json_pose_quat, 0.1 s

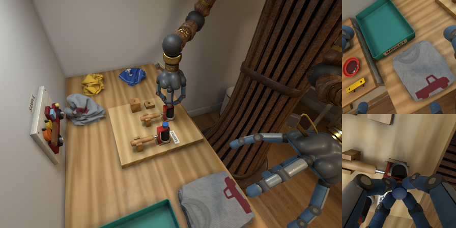R 502 -185 143, 0 1 -100, -71 71 0, 21, tips 0 -19 179, 21 0 178, 0 21 178, -20 0 178. L 603 325 276, 62 -29 -73, -16 -96 24, 195, tips 0 110 179, 110 0 179, 0 -110 179, -110 0 179. Base. Camera 923 337 699, -46 -56 -69, -79 61 3
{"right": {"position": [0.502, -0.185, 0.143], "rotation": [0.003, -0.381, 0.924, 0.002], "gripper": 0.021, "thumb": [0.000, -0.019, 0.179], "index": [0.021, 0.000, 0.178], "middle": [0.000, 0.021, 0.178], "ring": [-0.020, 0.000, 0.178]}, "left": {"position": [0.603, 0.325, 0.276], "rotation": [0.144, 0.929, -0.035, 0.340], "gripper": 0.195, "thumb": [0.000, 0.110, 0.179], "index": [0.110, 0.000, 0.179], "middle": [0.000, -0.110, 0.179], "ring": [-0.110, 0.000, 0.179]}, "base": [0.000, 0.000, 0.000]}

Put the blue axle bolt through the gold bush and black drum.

{"right": {"position": [0.501, -0.184, 0.142], "rotation": [0.003, -0.164, 0.987, 0.002], "gripper": 0.006, "thumb": [0.000, -0.006, 0.172], "index": [0.003, 0.000, 0.168], "middle": [-0.001, 0.001, 0.167], "ring": [0.000, 0.000, 0.167]}}
